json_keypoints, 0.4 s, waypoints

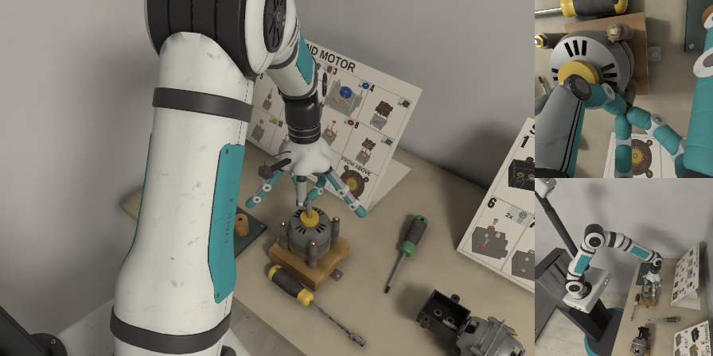R 462 263 122, -12 -19 -97, 76 62 -21, 5, tips 0 -10 133, 109 -35 133, 7 9 133, -7 8 133, -110 -36 132. Base. Camera 70 -178 817, 39 57 -73, 79 -61 -6
{"arm": {"points": [476.4, 285.6, 238.7, 452.1, 255.4, 124.5, 471.4, 271.0, 119.0], "thumb": [0.0, -10.5, 133.2], "index": [108.8, -35.4, 132.9], "middle": [6.8, 8.9, 133.3], "ring": [-6.6, 8.2, 133.3], "little": [-110.1, -35.8, 131.7]}, "base": [0.0, 0.0, 0.000]}

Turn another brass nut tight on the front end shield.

{"arm": {"points": [476.6, 285.4, 238.2, 454.1, 257.0, 123.4, 469.4, 269.2, 119.1], "thumb": [0.0, 8.5, 114.7], "index": [100.2, -32.7, 139.0], "middle": [-4.2, -6.1, 116.4], "ring": [4.4, -5.8, 116.8], "little": [-100.7, -32.8, 138.9]}}
